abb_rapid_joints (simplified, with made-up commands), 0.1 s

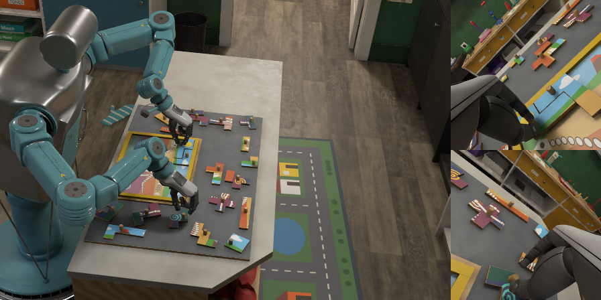R joints 106 53 -89 121 49 -85 85, 584 -234 52, 0 0 -100, 96 -27 0, 13, tips 15 27 125, 15 66 126, 6 43 74. L joints 124 36 -112 132 50 -77 103, 519 109 44, 2 -1 -100, -100 3 -2, 1, tips 15 -35 125, 16 -58 126, 7 -43 69. Torso joints 97. Base. Camera 766 -1509 1271, -5 79 -61, 99 10 6
T_ROB_R: MoveAbsJ [105.6,53.3,-88.9,120.9,49.3,-85.5,85.1], v10, fine, tool0;
T_ROB_R: g_MoveTo 12.7;
T_ROB_R: Set_thumb [14.6,26.9,124.8];
T_ROB_R: Set_index [15.4,66.1,125.7];
T_ROB_R: Set_middle [6.4,43.1,73.8];
T_ROB_L: MoveAbsJ [123.8,35.9,-111.5,131.6,49.8,-77.4,102.6], v10, fine, tool0;
T_ROB_L: g_MoveTo 0.6;
T_ROB_L: Set_thumb [15.3,-35.0,125.0];
T_ROB_L: Set_index [15.9,-57.9,126.2];
T_ROB_L: Set_middle [6.7,-43.4,69.2];
Set_torso [96.7];
Set_base [0.0,0.0,0.0];

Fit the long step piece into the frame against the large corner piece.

T_ROB_R: Set_thumb [14.6,27.1,124.8];
T_ROB_R: Set_index [15.3,65.3,125.7];
T_ROB_R: Set_middle [6.4,43.1,74.0];
T_ROB_L: MoveAbsJ [123.4,35.7,-111.7,131.4,49.3,-77.3,102.7], v20, fine, tool0;
T_ROB_L: g_MoveTo 0.0;
T_ROB_L: Set_thumb [16.0,-40.3,123.7];
T_ROB_L: Set_index [16.7,-52.4,124.7];
T_ROB_L: Set_middle [6.7,-43.3,69.6];
